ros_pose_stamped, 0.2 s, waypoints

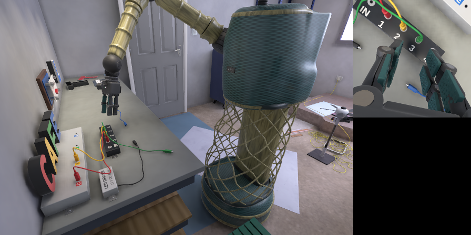R 824 -162 144, 26 15 -95, 41 -91 -3, 40. Base. Camera 865 716 516, -38 -80 -46, -90 44 -2
pose: {position: {x: 0.8243, y: -0.1619, z: 0.1441}, orientation: {x: -0.967, y: -0.205, z: -0.143, w: 0.047}}
gripper: {position: 0.0399}
base: {forward: 0.0000, left: 0.0000, turn_left: 0.000}

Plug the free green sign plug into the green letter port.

pose: {position: {x: 0.7997, y: -0.1326, z: 0.1654}, orientation: {x: -0.986, y: -0.142, z: -0.047, w: 0.073}}
